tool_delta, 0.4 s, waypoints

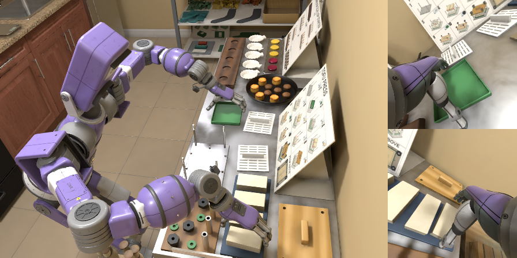R 61 869 545, 0 100 0, 94 1 -34, 96, tips 15 -18 120, 21 111 121, 4 112 122, -12 112 119. L 49 915 1169, 2 100 -1, -98 2 22, 96, tips 15 32 111, 21 -125 111, 4 -126 112, -13 -127 109. Base. Camera 936, -7 65 76, 99 10 0

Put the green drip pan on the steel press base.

R500501500500500499500t500500500i500500500m500501499r500500500 L500500510500500500500t500494504i500509508m500505505r500509506 B500500500
